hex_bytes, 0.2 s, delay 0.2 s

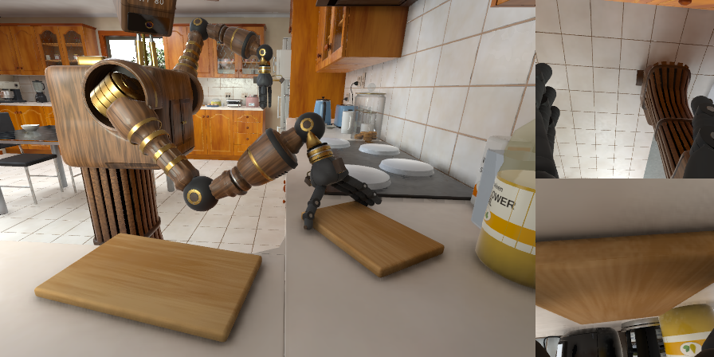R 184 284 573, 34 83 -44, 85 -7 53, 126, tips 0 -102 125, 23 102 129, 0 101 129, -23 100 130. L -16 75 1378, 0 100 0, -7 0 -100, 126, tips 0 76 145, 23 -74 147, 0 -74 147, -23 -74 147. Camera 1195, 0 31 95, 100 -2 0

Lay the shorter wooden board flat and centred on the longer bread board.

7FF7D87F97EF7FC7E4000800800800800800800800800800800800800800800800800800800000800800800800800800800800800800800800
